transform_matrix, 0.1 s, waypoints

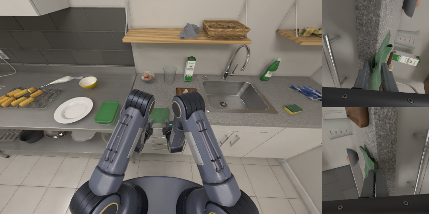R 529 -11 13, 93 22 -31, -32 0 -95, 3. L 525 96 7, 92 -26 -30, 31 0 95, 20. Base. Head 3 48. Camera 52 4 694, 67 3 -74, 5 -100 0
right matrix: 0.204 -0.319 0.925 0.529 -0.977 0.000 0.215 -0.011 -0.068 -0.948 -0.312 0.013; gripper: 0.003
left matrix: 0.247 0.308 0.919 0.525 0.965 0.002 -0.260 0.096 -0.082 0.951 -0.297 0.007; gripper: 0.020
base: 0.000 0.000 0.000
head: 0.052 0.835

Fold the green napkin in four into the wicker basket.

right matrix: 0.202 -0.320 0.926 0.529 -0.977 0.000 0.213 -0.011 -0.068 -0.948 -0.312 0.013; gripper: 0.000
left matrix: 0.253 0.309 0.917 0.526 0.964 -0.001 -0.266 0.096 -0.082 0.951 -0.298 0.007; gripper: 0.013
head: 0.044 0.820
